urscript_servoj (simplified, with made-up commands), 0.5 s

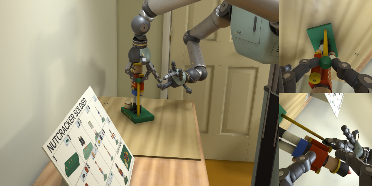R joints 26 61 -96 125 56 1 -4, 457 -115 166, 83 55 8, -39 47 79, 33, tips 0 -26 145, 23 102 129, 0 24 147, -23 100 132. L joints 113 1 -123 76 -53 34 -16, 587 -54 204, -2 -17 -98, 99 -12 0, 17, tips 0 18 144, 23 -89 140, 0 -16 146, -23 -81 144. Torso joints 773. Base. Camera 907 1228 590, -23 -92 -32, -97 24 2
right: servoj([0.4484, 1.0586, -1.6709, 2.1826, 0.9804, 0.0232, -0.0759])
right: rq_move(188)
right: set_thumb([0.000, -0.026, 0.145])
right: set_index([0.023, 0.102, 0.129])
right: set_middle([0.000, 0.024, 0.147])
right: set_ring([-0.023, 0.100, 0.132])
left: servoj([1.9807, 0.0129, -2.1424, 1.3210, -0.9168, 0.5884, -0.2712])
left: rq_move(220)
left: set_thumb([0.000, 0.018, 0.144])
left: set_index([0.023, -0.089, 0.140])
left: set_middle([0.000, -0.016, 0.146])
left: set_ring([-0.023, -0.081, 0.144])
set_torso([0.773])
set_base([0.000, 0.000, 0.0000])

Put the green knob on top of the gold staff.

right: rq_move(187)
right: set_thumb([0.000, -0.027, 0.145])
right: set_middle([0.000, 0.025, 0.147])
right: set_ring([-0.023, 0.104, 0.128])
left: servoj([1.9760, 0.0150, -2.1436, 1.3237, -0.9140, 0.5823, -0.2715])
left: rq_move(250)
left: set_thumb([0.000, -0.001, 0.136])
left: set_middle([0.000, 0.012, 0.133])
set_base([0.000, 0.000, -0.0003])
